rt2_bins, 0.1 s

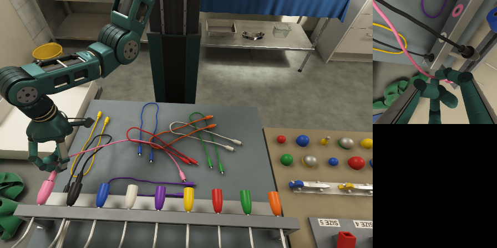R 537 -275 994, 54 -1 -84, 84 -3 54, 16, tips 0 30 106, 8 5 147, -8 5 147. Base. Camera 780 69 1526, -61 0 -79, -3 100 3

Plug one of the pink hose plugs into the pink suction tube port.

0 130 128 129 128 128 128 220 128 128 128 128 128 128 128 128 128 128 128 128
